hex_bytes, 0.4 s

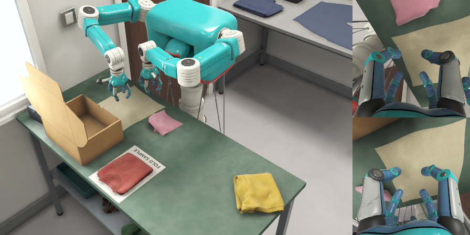R -298 1133 1519, 0 100 0, 32 0 95, 53, tips 0 -33 123, 33 0 123, 0 33 123, -33 0 123. L -156 1131 1567, -1 100 0, -33 0 -94, 53, tips 0 33 123, 33 0 123, 0 -33 123, -33 0 123. Base. Camera 1257, -2 64 76, 100 3 0

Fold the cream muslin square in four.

8067F180880080080093F8008008008008008008008008008008008007FA80F80680080080094380080080080080080080080080080080080082F84C684
